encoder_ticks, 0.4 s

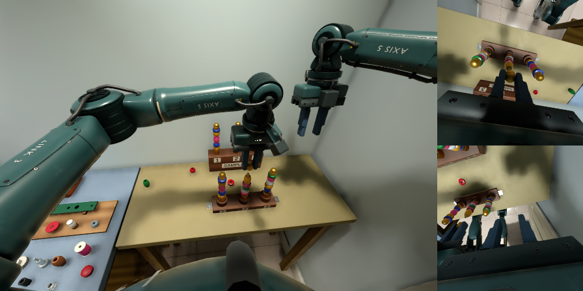R joints 112 30 -108 74 -65 99 28, 510 -200 1062, -20 -4 -98, 21 -98 0, 33. L joints 89 6 -84 86 -91 96 -89, 436 -44 987, -1 0 -100, -21 98 1, 19. Torso joints 393. Base. Camera 113 9 1330, 75 8 -65, 11 -99 0
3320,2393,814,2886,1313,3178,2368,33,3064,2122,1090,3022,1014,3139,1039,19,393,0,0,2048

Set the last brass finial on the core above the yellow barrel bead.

3319,2393,814,2886,1313,3178,2368,33,3062,2117,1088,3010,1009,3135,1032,0,393,0,0,2048
